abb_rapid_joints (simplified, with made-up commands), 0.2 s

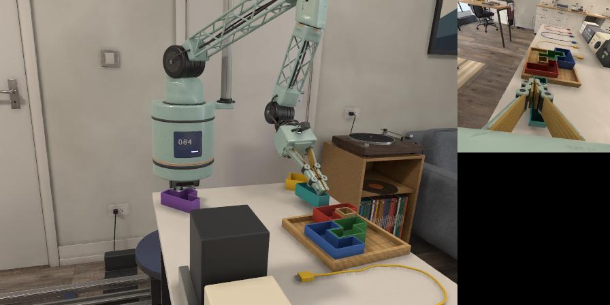R joints -37 59 138 26 -70 9, 694 331 68, 81 10 -57, 13 -99 0, 1. Torso joints 163. Camera 1596 -238 455, -93 27 -26, 27 96 3
MoveAbsJ [-37.3,59.2,137.5,26.1,-70.0,8.6], v10, fine, tool0;
g_MoveTo 1.4;
Set_torso [163.0];

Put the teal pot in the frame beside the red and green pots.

MoveAbsJ [-36.1,55.2,134.7,26.5,-63.5,5.3], v300, fine, tool0;
g_MoveTo 0.0;
